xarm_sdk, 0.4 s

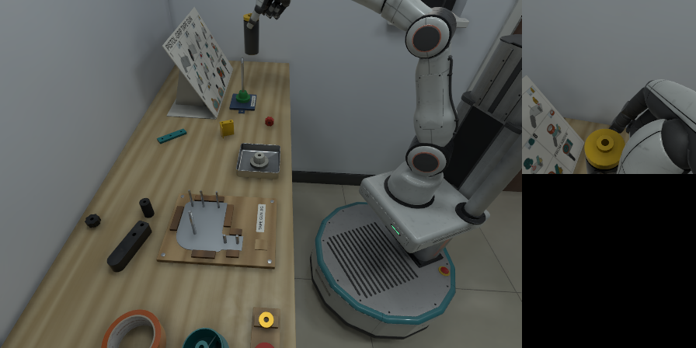R 433 -625 1125, 44 -29 -85, -51 -86 3, 31, tips 21 31 177, 21 103 178, 9 64 89, -14 60 80, -31 60 72. Base. Camera 815 475 1481, -26 -66 -70, -94 35 2
arm.set_servo_cartesian([433.2, -625.4, 1125.0, 177.9, -31.8, -29.3])
arm.set_gripper_position(196)
arm.move_thumb(21.2, 30.9, 176.5)
arm.move_index(21.3, 103.4, 177.7)
arm.move_middle(9.2, 63.9, 89.0)
arm.move_ring(-14.1, 60.1, 79.6)
arm.move_little(-31.3, 59.8, 72.1)
base.move(0.0, 0.0, 0.0)

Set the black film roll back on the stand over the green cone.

arm.set_servo_cartesian([463.2, -581.9, 1175.8, 178.0, -32.0, -25.3])
arm.set_gripper_position(102)
arm.move_thumb(22.5, 50.2, 172.6)
arm.move_index(23.5, 84.7, 173.8)
arm.move_middle(9.3, 64.0, 89.1)
arm.move_ring(-14.3, 60.5, 79.4)
arm.move_little(-30.8, 59.8, 71.9)
base.move(0.2, 0.0, 0.0)
